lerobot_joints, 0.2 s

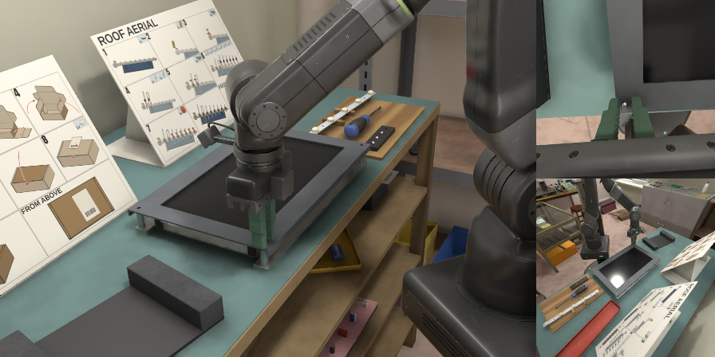R joints -78 23 106 0 51 -143, 199 353 59, 0 0 -100, 65 -76 0, 15. Torso joints 354. Base. Camera -507 599 549, 83 -30 -47, -36 -93 -4
{"j1.pos": -78.3, "j2.pos": 23.4, "j3.pos": 105.5, "j4.pos": 0.1, "j5.pos": 51.2, "j6.pos": -142.6, "grip.pos": 14, "t1.pos": 353.5, "forward.pos": 0.0, "left.pos": 0.0, "turn_left.pos": 0.0}

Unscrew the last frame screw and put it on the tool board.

{"j1.pos": -78.4, "j2.pos": 23.4, "j3.pos": 105.5, "j4.pos": 0.1, "j5.pos": 51.2, "j6.pos": -113.6, "grip.pos": 14, "t1.pos": 353.5, "forward.pos": -0.1, "left.pos": 0.0, "turn_left.pos": 0.0}
